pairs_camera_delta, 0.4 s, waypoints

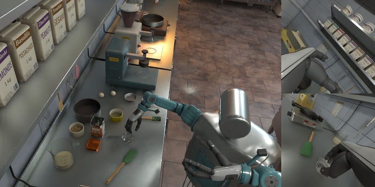R -44 224 1524, -12 89 44, -81 17 -56, 27, tips 15 26 124, 21 68 125, 4 68 125. L 192 197 829, -64 -53 56, 77 -42 48, 96, tips 15 12 123, 21 -106 124, 4 -106 125. Camera 1227, 7 -77 -63

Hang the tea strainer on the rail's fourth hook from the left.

R: position x=-20 y=+0 z=+7 rotation rx=+0.1 ry=+0.0 rz=+0.2 thumb thumb_x=+0 thumb_y=+0 thumb_z=+0 index index_x=+0 index_y=+0 index_z=-1 middle middle_x=+0 middle_y=+0 middle_z=+0 | L: position x=+0 y=+0 z=+0
